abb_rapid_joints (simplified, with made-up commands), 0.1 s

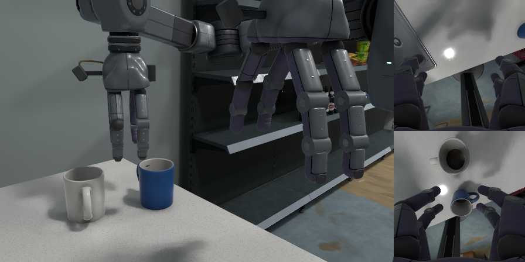R joints 72 40 -65 80 -105 100 -51, 663 -156 142, 0 0 -100, -4 -100 0, 79, tips 23 -49 176, 22 49 176, -22 50 176, -22 -49 176. L joints 95 56 -84 109 -84 98 -37, 513 152 234, 0 0 -100, 0 -100 0, 151, tips 22 88 176, 22 -88 176, -22 -88 176, -22 88 176. Torso joints 714. Camera 736 479 347, -31 -91 -27, -95 32 3
T_ROB_R: MoveAbsJ [72.4,39.6,-65.4,80.5,-105.5,100.4,-51.4], v10, fine, tool0;
T_ROB_R: g_MoveTo 79.1;
T_ROB_R: Set_thumb [22.7,-48.9,175.6];
T_ROB_R: Set_index [22.1,49.3,175.6];
T_ROB_R: Set_middle [-22.1,49.8,175.8];
T_ROB_R: Set_ring [-22.1,-49.4,175.6];
T_ROB_L: MoveAbsJ [94.6,56.4,-84.2,109.1,-84.4,98.3,-36.7], v10, fine, tool0;
T_ROB_L: g_MoveTo 151.3;
T_ROB_L: Set_thumb [22.1,87.6,175.9];
T_ROB_L: Set_index [22.1,-87.6,175.9];
T_ROB_L: Set_middle [-22.1,-87.6,175.9];
T_ROB_L: Set_ring [-22.1,87.7,175.9];
Set_torso [714.3];

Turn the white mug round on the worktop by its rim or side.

T_ROB_R: MoveAbsJ [73.9,37.8,-66.9,77.0,-105.7,99.7,-69.4], v150, fine, tool0;
T_ROB_R: g_MoveTo 79.8;
T_ROB_R: Set_thumb [22.7,-49.7,175.6];
T_ROB_R: Set_index [22.1,49.7,175.6];
T_ROB_R: Set_middle [-22.1,49.4,175.8];
T_ROB_R: Set_ring [-22.1,-49.7,175.6];
